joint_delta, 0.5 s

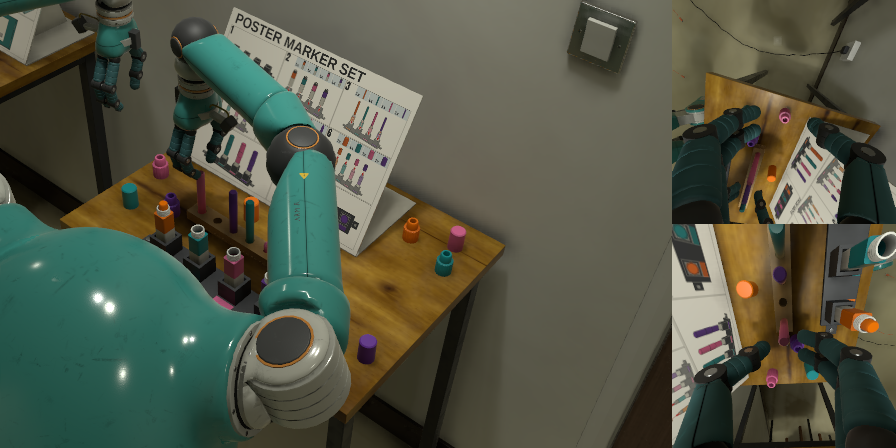R joints 129 4 -72 44 93 -94 -102, 514 186 133, 0 0 -100, -98 17 0, 30, tips 0 -24 146, 12 23 147, -12 23 147. L joints 133 84 -102 83 -71 87 28, 566 384 172, 0 0 -100, 100 8 0, 51, tips 0 35 145, 12 -33 147, -12 -34 147. Torso joints 356. Base. Camera -436 -502 1069, 67 30 -67, 47 -88 7

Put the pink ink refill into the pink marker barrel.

R489493472493508527495481t500510500i500489500m500491500 L501500500500500501500501t500499500i500500500m500500500 B500500500
